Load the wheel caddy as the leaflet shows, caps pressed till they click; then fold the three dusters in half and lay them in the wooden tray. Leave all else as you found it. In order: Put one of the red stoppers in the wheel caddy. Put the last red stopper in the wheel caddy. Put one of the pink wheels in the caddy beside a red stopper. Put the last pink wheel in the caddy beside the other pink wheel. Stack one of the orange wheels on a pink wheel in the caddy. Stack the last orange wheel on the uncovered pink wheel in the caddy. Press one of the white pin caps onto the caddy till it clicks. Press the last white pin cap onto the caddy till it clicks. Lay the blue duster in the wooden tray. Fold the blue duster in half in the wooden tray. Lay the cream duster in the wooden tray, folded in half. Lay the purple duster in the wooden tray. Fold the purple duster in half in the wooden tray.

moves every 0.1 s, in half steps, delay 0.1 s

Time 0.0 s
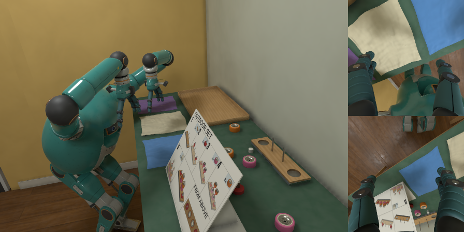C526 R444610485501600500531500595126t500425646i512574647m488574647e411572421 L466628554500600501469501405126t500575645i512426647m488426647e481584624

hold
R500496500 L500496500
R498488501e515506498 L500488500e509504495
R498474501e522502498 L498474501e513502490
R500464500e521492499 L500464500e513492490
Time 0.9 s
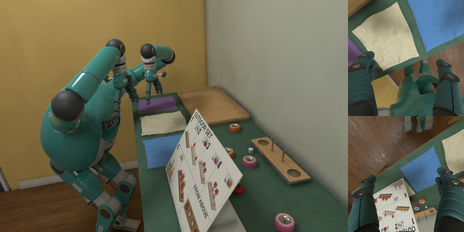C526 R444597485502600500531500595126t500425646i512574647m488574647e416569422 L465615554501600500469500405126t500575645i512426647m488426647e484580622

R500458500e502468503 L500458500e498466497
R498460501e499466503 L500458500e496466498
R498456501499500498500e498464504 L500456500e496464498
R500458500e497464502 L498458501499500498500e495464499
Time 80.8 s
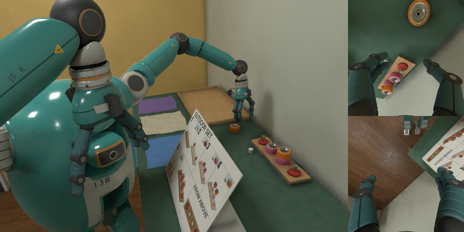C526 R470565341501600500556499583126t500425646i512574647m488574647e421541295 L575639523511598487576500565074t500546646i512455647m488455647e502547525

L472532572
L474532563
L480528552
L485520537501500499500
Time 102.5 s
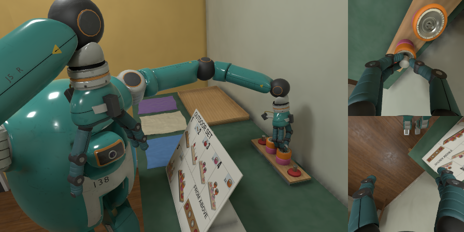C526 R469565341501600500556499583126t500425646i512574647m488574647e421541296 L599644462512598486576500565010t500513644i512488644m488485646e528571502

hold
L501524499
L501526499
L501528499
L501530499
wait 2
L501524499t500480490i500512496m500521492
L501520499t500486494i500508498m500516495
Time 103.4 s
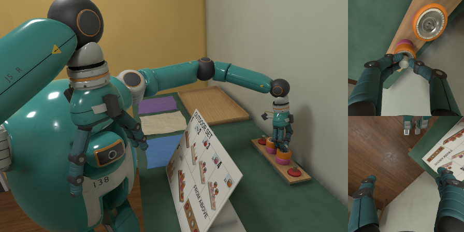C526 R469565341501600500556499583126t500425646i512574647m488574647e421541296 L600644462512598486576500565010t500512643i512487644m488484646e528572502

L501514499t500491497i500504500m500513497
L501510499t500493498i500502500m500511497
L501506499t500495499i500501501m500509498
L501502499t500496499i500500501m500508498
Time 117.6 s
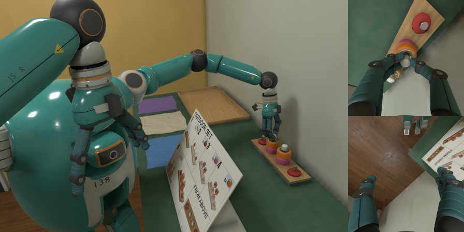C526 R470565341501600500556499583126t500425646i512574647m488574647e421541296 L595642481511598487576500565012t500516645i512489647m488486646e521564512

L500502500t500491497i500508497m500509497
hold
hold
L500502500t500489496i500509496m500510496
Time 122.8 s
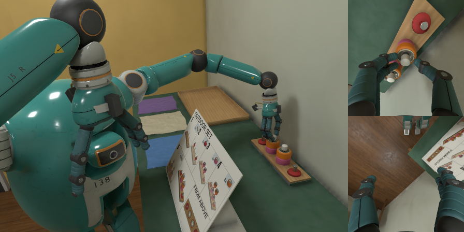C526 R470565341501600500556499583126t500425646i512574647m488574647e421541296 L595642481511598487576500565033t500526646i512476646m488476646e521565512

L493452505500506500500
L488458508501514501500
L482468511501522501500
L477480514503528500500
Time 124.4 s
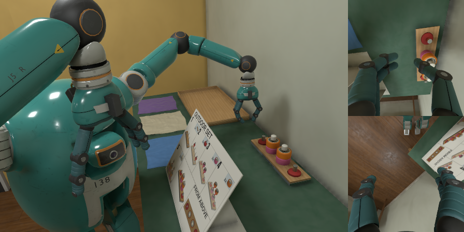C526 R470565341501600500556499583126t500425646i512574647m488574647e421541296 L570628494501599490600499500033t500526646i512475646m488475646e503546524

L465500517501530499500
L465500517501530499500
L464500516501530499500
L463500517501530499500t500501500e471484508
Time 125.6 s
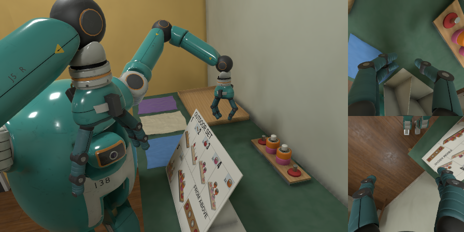C526 R470565341501600500556499583126t500425646i512574647m488574647e421541295 L546628505498600495578498437036t500527645i512474646m488474646e485533528

L464500516503530497500
L464500516503530500500
L462500514503528500500
L462500514501528499500m500499500
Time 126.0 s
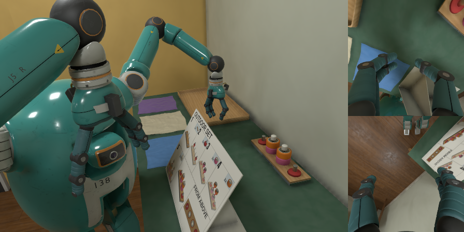C526 R470565341501600500556499583126t500425646i512574647m488574647e421541295 L538628508498600497562498421037t500528645i512473646m488474646e478530528

L462500514501530499500
L462500514501530499500
L462502514503530497500e465494506
L464500513503530497500t500501500i500499500m500499500e463494504
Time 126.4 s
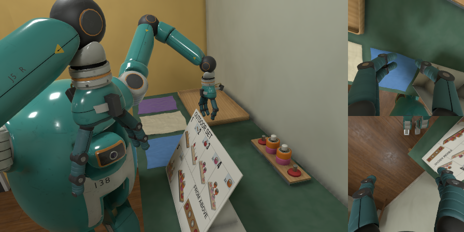C526 R470565341501600500556499583126t500425646i512574647m488574647e421541295 L529628511499600498543499410038t500528645i512473646m488473647e471527528

L467500513503526500500e469494501
L471502511503520500500
L482502505501516499500
L489502503501510499500
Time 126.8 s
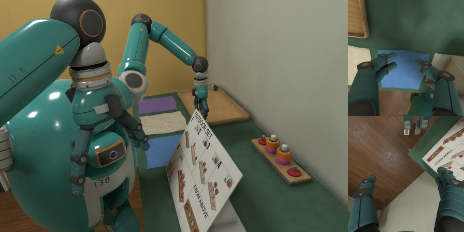C526 R470565341501600500556499583126t500425646i512574647m488574647e421541295 L523628513500600500526500404039t500529645i512472646m488472647e464525529

hold
L499502501501502501500
hold
hold
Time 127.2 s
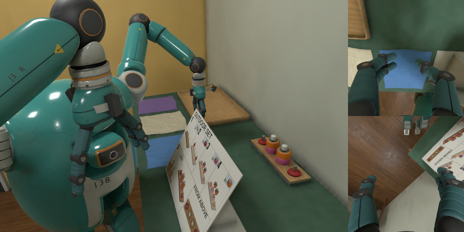C526 R470565341501600500556499583126t500425646i512574647m488574647e421541295 L521628514500600501520501402040t500529645i512472646m488472647e463525529

hold
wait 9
Le504492493
R500502500
hold
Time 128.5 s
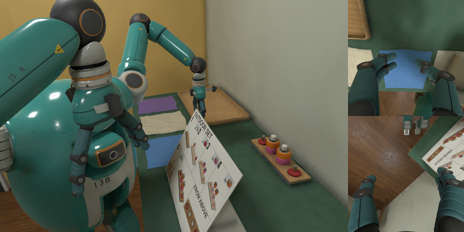C526 R470565341501600500556499583126t500425646i512574647m488574647e421541295 L521628514500600501520501402040t500529645i512472646m488472647e464524528

hold
hold
E508508
E532529
E565559
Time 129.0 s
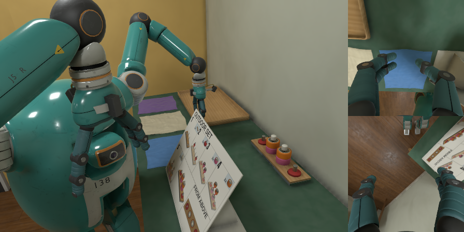C526 R470565341501600500556499583126t500425646i512574647m488574647e421541295 L521628514500600501520501402040t500529645i512472646m488472647e464524528

E596587
E614604
E613603
E593584
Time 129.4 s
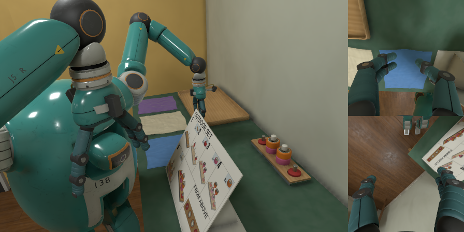C526 R470565341501600500556499583126t500425646i512574647m488574647e421541295 L521628514500600501520501402040t500529645i512472646m488472647e464524528

E559553
hold
hold
hold
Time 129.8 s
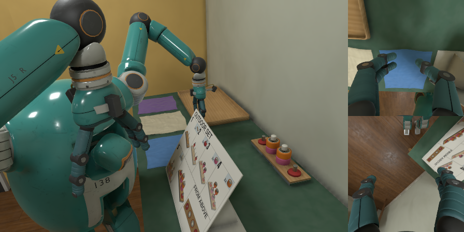C526 R470565341501600500556499583126t500425646i512574647m488574647e421541295 L521628514500600501520501402040t500529645i512472646m488472647e464524528

hold
hold
hold
L500510498
L497522496
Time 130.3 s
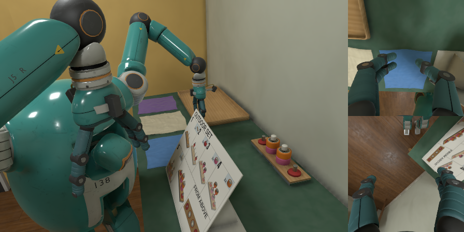C526 R470565341501600500556499583126t500425646i512574647m488574647e421541295 L521628514500600501520501402040t500529645i512472646m488472647e464524528

L497536494
L497546492
L495552493498500500500
L495552493
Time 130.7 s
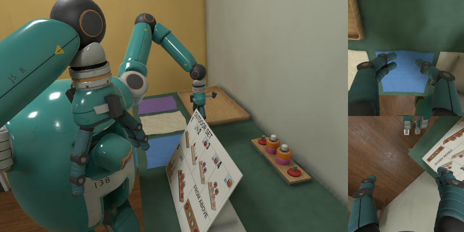C526 R470565341501600500556499583126t500425646i512574647m488574647e421541295 L520635513500600501520501402040t500529645i512472646m488472647e469525528

L497546492
L497538494
L497528496
L497518496
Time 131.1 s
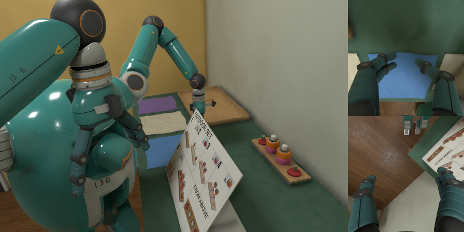C526 R470565341501600500556499583126t500425646i512574647m488574647e421541295 L519646511500600500520500402040t500529645i512472646m488472647e477528528

L498508498
L500502500
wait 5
L500500498
hold
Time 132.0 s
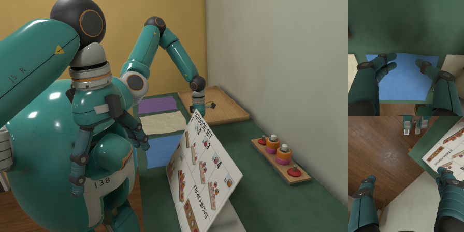C526 R470565341501600500556499583126t500425646i512574647m488574647e421541295 L519648511500600500520500402040t500529645i512472646m488472647e479529528

hold
hold
L502500500
L503500495 B500500502
L507500493500502500500 B500500505
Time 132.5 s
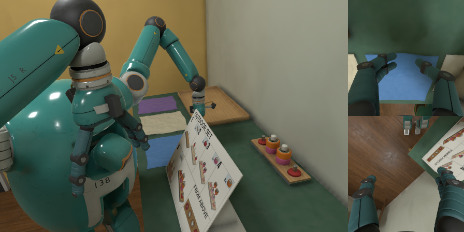C526 R470565341501600500556499583126t500425646i512574647m488574647e421541295 L519648511500600500520500402040t500529645i512472646m488472647e479529528

L509500491500504500500 B500500507
L512500486500504500500 B500500509
L516500484500504500500 B500500511
L518500482500506500500 B500500514
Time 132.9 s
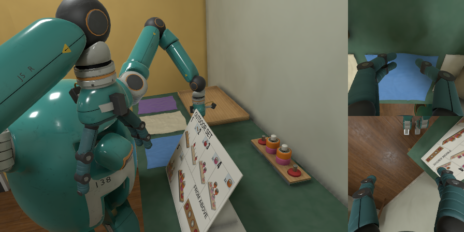C526 R472565342501600500554499584126t500425646i512574647m488574647e424541295 L519648510500600500520500402040t500529645i512472646m488472647e478530529

L519500477500506500500 B500500516
L521500473500506500500 B500500517
L523500472500508500500 B500500519
L526498470500508500500 B500500520
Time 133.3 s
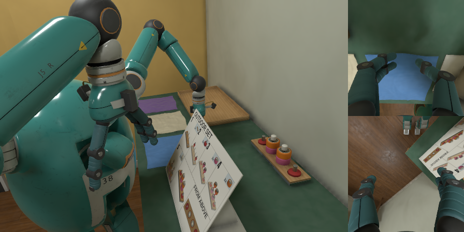C526 R475565345501600500550499587126t500425646i512574647m488574647e429541296 L519648510500600500520500402040t500529645i512472646m488472647e477533532

L526498470500508500500 B500500521
L528500468500510500500 B500500522
L529500467500510500500 B500500524
L529500465500510500500 B500500524
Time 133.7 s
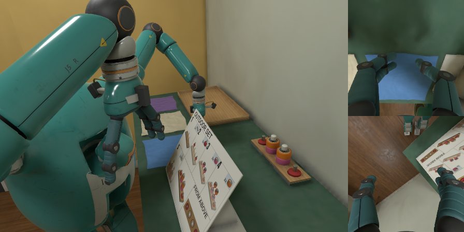C526 R480565349501600500544499590126t500425646i512574647m488574647e437541297 L519648511500600500519500402040t500529645i512472646m488472647e474536536

L530500464500510500500 B500500524
L531500464500508500500 B500500524
L529500467500508500500 B500500524
L528500467500510498500 B500500523
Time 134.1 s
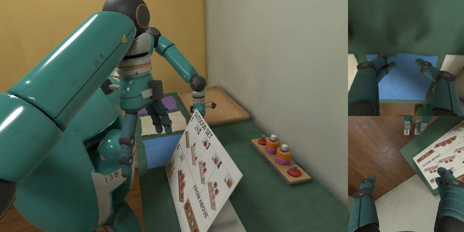C526 R485565354501600500538499593126t500425646i512574647m488574647e446541299 L519648511499600500520501402040t500529645i512472646m488472647e472541540

L528500466500510498500 B500500522
L527500468500508500500 B500500521
L525498470500508500500 B500500520
L523500475500508500500 B500500519
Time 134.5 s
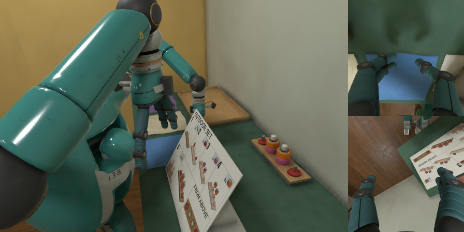C526 R489565358501600500531499595126t500425646i512574647m488574647e454541301 L519648511500600501520501402040t500529645i512472646m488472647e470545544

L522500475500506500500 B500500518
L520500477498506500500 B500500516
L517498481500506500500 B500500513
L515500484500504500500 B500500511
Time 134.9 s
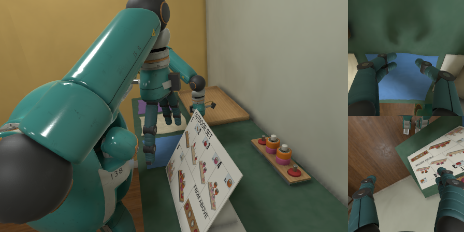C526 R492565362501600500526499596126t500425646i512574647m488574647e460541303 L519648511500600500520500402040t500529645i512472646m488472647e467549546

L510500488500504500500 B500500509
L508500491 B500500507
L505500495 B500500505
L503500496
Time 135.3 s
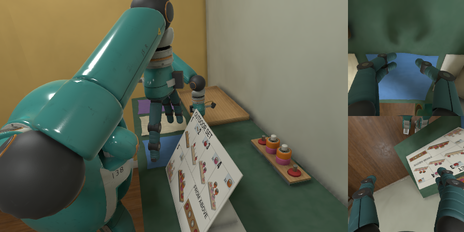C526 R493565364501600500524499597126t500425646i512574647m488574647e463541304 L519648511500600500520500402040t500529645i512472646m488472647e467551547

L503500496
L503500496500502500500
L503500496 B499501500
L501500494 B499502500
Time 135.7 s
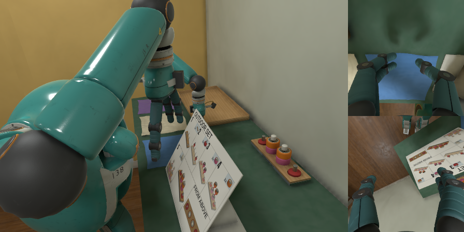C526 R493565364501600500524499597126t500425646i512574647m488574647e464541304 L519648511500600500519500402040t500529645i512472646m488472647e467552547

L501500494 B498503500
L501500494 B498503500
L502500492 B498504500
L502500490 B498504500
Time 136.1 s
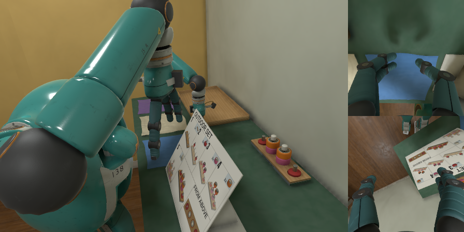C526 R493565365501600500524499597126t500425646i512574647m488574647e463541306 L519648511500600500519500402040t500529645i512472646m488472647e467552548

L504500491 B497504500
L504500489 B497505500
L503500486 B496506500
L505500487 B496506500
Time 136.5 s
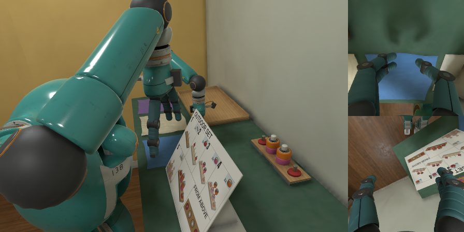C526 R492565368501600500524499597126t500425646i512574647m488574647e462541308 L519647510500600500519500402040t500529645i512472646m488472647e468553550

L505500487 B496507500
L505500485 B496507500
L506500483 B495508500
L506500481 B494508500
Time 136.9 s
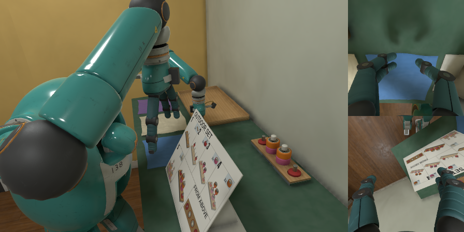C526 R491565371501600500524499597126t500425646i512574647m488574647e461541311 L519648511500600500519500402040t500529645i512472646m488472647e469555553

L504500480 B494508500
L504500478 B494509500
L507500477 B494510500
L509500477e518504491 B494510500
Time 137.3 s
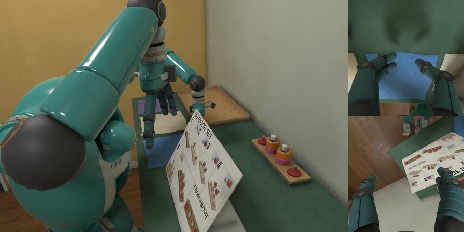C526 R489565375501600500524499597126t500425646i512574647m488574647e460541315 L519648510500600500519500402040t500529645i512472646m488472647e470557556

L509500477 B494510500
L509498475 B493511500
L505502475 B493511500
L507500475 B493512500
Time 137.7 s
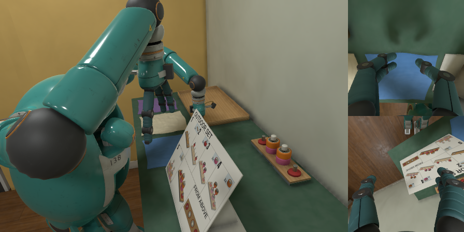C526 R488565380501600500524499597126t500425646i512574647m488574647e458541320 L519648510500600500520500402040t500529645i512472646m488472647e473558559

L510500473 B493512500
L510500473 B492512500
L508500471 B492513500
L508500471 B492513500
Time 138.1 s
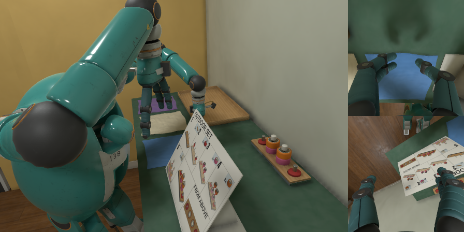C526 R486565386501600500524499597126t500425646i512574647m488574647e456541326 L519648510500600500520500402040t500529645i512472646m488472647e475561563

L510500471 B492513500
L510500469 B491513500
L509498467 B491514500
L508500469 B491514500
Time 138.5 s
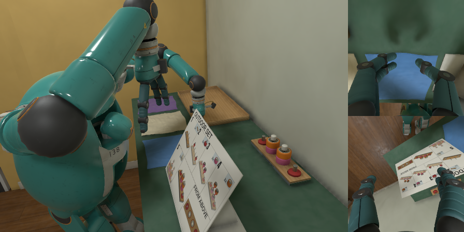C526 R484565393501600500524499597126t500425646i512574647m488574647e454541332 L519648510500600500520500402040t500529645i512472646m488472647e478564566

L510500469 B491514500
L511500468 B491514500
L511500468 B491515500
L511500468 B491515500
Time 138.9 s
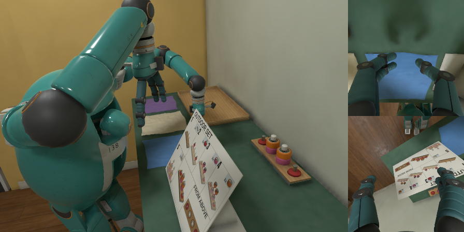C526 R482565399501600500524499597126t500425646i512574647m488574647e452541339 L519648510500600500520500402040t500529645i512472646m488472647e481567570

L509500467 B491515500
L509500467 B490515500
L511500466 B490515500
L511500466 B491515500
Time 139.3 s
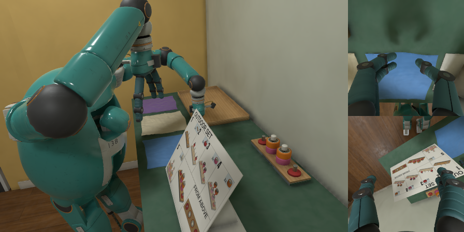C526 R479565407501600500524499597126t500425646i512574647m488574647e450541346 L519648511500600500520500402040t500529645i512472646m488472647e483570572

L511500466 B491515500
L511500466 B490515500
L511498466 B490515500
L509498467 B491515500
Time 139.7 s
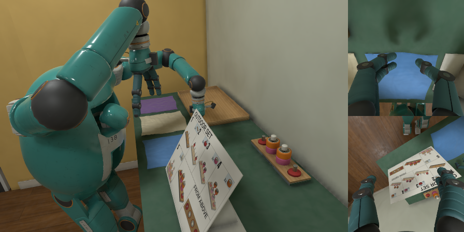C526 R477565414501600500524499597126t500425646i512574647m488574647e447541354 L519648510500600500520500402040t500529645i512472646m488472647e486572574

L509500467 B491515500
L511502466 B490515500
L511500466 B490515500
L509498467 B491515500
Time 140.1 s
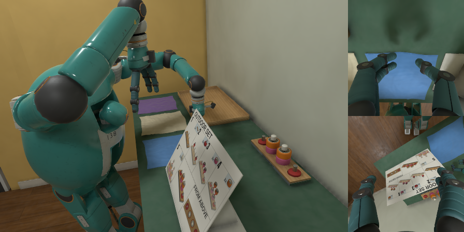C526 R475565421501600500524499597126t500425646i512574647m488574647e445541361 L519648510500600500520500402040t500529645i512472646m488472647e487574576

L508500469e518500471 B491514500
L511500468 B491514500
L511500468 B491514500
L511498468 B491514500
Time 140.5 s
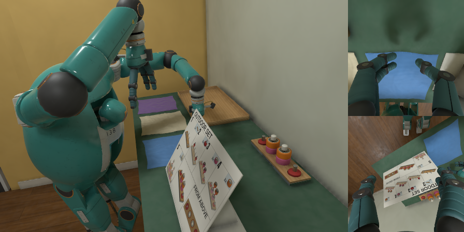C526 R472565428501600500524499597126t500425646i512574647m488574647e443541368 L519648510500600500520500402040t500529645i512472646m488472647e489575577

L510500469 B491514500
R500500500 L508500469 B491514500
L508500469 B492514500
L510500471 B492513500
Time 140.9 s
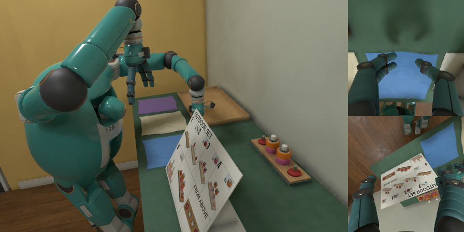C526 R470565435501600500524499597126t500425646i512574647m488574647e440541375 L519648511500600500520500402040t500529645i512472646m488472647e490576577

L510500471 B492513500
L508500471 B492512500
L508500473 B492512500
L508500473 B492512500
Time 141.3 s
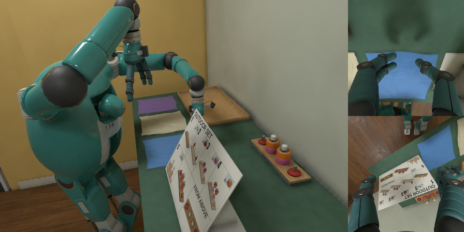C526 R468565441501600500524499597126t500425646i512574647m488574647e438541381 L519648511500600500520500402040t500529645i512472646m488472647e490577578

L507500475 B493512500
L507500475 B493511500
L509500475 B493511500
L507500477 B494510500
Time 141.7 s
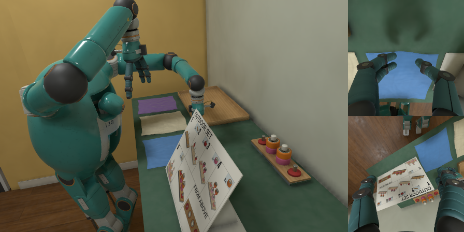C526 R466565446501600500524499597126t500425646i512574647m488574647e437541387 L519648511500600500520500402040t500529645i512472646m488472647e490578578

L506500479 B494510500
L506500479 B494509500
L506500479 B494509500
L506498481 B495508500
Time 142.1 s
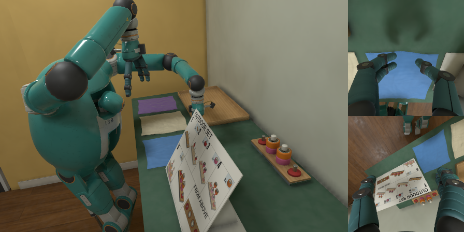C526 R465565452501600500524499597126t500425646i512574647m488574647e435541391 L519648511500600500520500402040t500529645i512472646m488472647e490579578

L506500483 B495508500
L506500483 B495508500
L505500485 B495507500
L503500486 B496507500
